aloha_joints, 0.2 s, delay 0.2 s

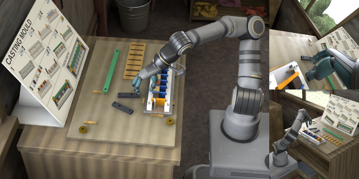R joints 97 48 127 119 -54 55 24, 431 41 92, 9 0 -100, 94 32 9, 33, tips 13 17 105, 20 62 105, 6 62 105. Torso joints 360. Base. Camera 360 1114 1112, 7 -72 -69, -100 -9 -1
[1.690, 0.840, 2.220, 2.076, -0.948, 0.968, 0.427, 0.40, 0.013, 0.017, 0.105, 0.020, 0.062, 0.105, 0.006, 0.062, 0.105, 0.360, 0.000, 0.000, 0.000]

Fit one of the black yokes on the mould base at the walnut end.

[1.381, 0.927, 2.009, 1.837, -0.870, 1.053, 0.018, 0.41, 0.012, 0.017, 0.105, 0.020, 0.062, 0.105, 0.006, 0.062, 0.105, 0.360, 0.000, 0.000, 0.000]
